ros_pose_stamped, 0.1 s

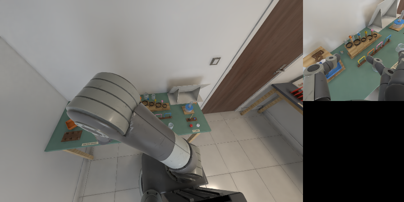R 446 258 332, 76 -35 -54, -58 -75 -32, 77, tips 0 -51 176, 30 124 157, 0 49 178, -30 125 157. Base. Camera 14 146 999, 61 -9 -79, -14 -99 0
pose: {position: {x: 0.4461, y: 0.2583, z: 0.3324}, orientation: {x: 0.804, y: -0.353, z: 0.478, w: 0.011}}
gripper: {position: 0.0772}
thumb: {thumb_x: 0.0000, thumb_y: -0.0514, thumb_z: 0.1763}
index: {index_x: 0.0303, index_y: 0.1242, index_z: 0.1568}
middle: {middle_x: 0.0000, middle_y: 0.0491, middle_z: 0.1781}
ring: {ring_x: -0.0303, ring_y: 0.1248, ring_z: 0.1567}
base: {forward: 0.0000, left: 0.0000, turn_left: 0.000}

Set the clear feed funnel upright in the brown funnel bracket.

pose: {position: {x: 0.4440, y: 0.2576, z: 0.3249}, orientation: {x: 0.806, y: -0.351, z: 0.477, w: 0.015}}
gripper: {position: 0.0778}
thumb: {thumb_x: 0.0000, thumb_y: -0.0518, thumb_z: 0.1763}
index: {index_x: 0.0303, index_y: 0.1237, index_z: 0.1570}
middle: {middle_x: 0.0000, middle_y: 0.0494, middle_z: 0.1781}
ring: {ring_x: -0.0303, ring_y: 0.1252, ring_z: 0.1567}
